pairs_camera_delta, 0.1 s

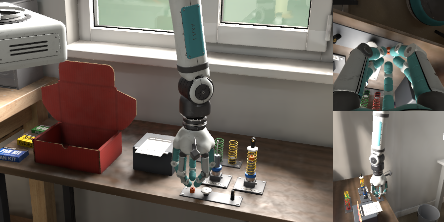R 69 178 1268, -1 94 35, -56 -30 77, 20, tips 0 -18 147, 17 -6 146, 10 14 146, -11 15 146, -17 -5 146. Base. Camera 661, 1 -93 -36

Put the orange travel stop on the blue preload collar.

position x=+0 y=+18 z=+7 rotation rx=+0.0 ry=+0.0 rz=-0.1 grip=-1 thumb thumb_x=+0 thumb_y=+0 thumb_z=+0 index index_x=+0 index_y=+0 index_z=+0 middle middle_x=+0 middle_y=+0 middle_z=+0 ring ring_x=+0 ring_y=+0 ring_z=+1 little little_x=-1 little_y=+0 little_z=+0
